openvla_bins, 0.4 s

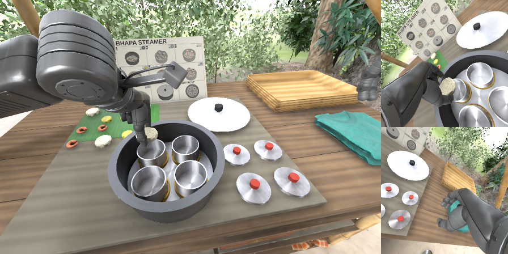R 348 -49 273, 1 78 62, 6 -62 78, 33, tips 15 23 124, 23 71 125, 7 71 125, -10 40 66, -21 39 59. L -110 12 370, 2 77 64, 8 63 -77, 31, tips 15 -14 125, 15 -75 126, 6 -44 72, -10 -40 64, -21 -39 57. Base. Camera 381, -1 -78 -63

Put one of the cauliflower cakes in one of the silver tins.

128 128 128 128 128 128 88 128 128 128 128 128 128 128 128 128 128 128 128 128 128 128 128 132 131 128 128 128 71 128 127 128 128 129 128 128 128 128 128 128 128 128 128 128 128 128 128
